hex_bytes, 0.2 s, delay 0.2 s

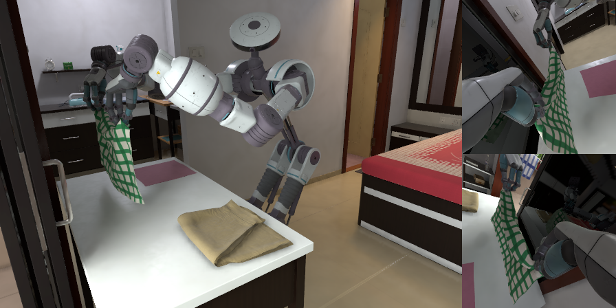R -570 201 1355, -2 99 -11, -17 -11 -98, 0, tips 21 53 151, 31 68 154, 6 68 153. L -359 200 1031, -12 99 7, 83 13 -54, 0, tips 23 -51 151, 31 -70 154, 6 -67 152. Base. Camera 1394, -1 30 95, 100 3 0

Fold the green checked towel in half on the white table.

81C80D7CC7E780B7F8FFF8008008008008008008008008007F28257C280C7FE7F3FFF800800800800800800800800800800800800
